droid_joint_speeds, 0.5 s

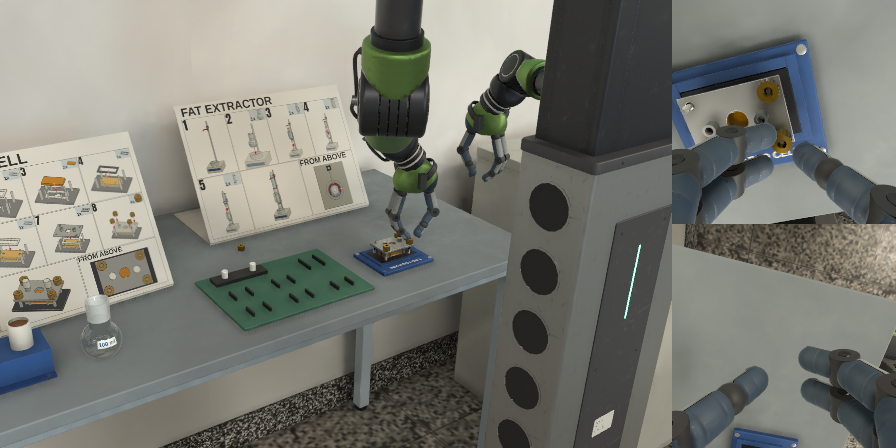R joints 21 -19 106 28 -58 132, 389 -290 142, 0 0 -100, -95 -32 0, 20, tips 0 -19 146, 12 18 146, -12 18 146. L joints -37 4 71 41 -67 95, 361 -76 63, -1 2 -100, -32 -95 -1, 11, tips 0 14 146, 12 -13 146, -12 -14 146. Torso joints 803. Base. Camera -678 854 681, 75 -53 -40, -57 -82 2

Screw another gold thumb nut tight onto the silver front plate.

[0.00, 0.00, 0.00, 0.00, 0.00, 0.00, 0.84, 0.000, 0.000, 0.000, 0.000, 0.000, 0.000, 0.000, 0.000, 0.000, -0.23, -0.15, 0.15, -1.03, 0.80, 2.07, 0.91, 0.000, 0.000, 0.000, 0.000, 0.000, 0.000, 0.000, 0.000, 0.000, 0.000, 0.000, 0.000, 0.000]
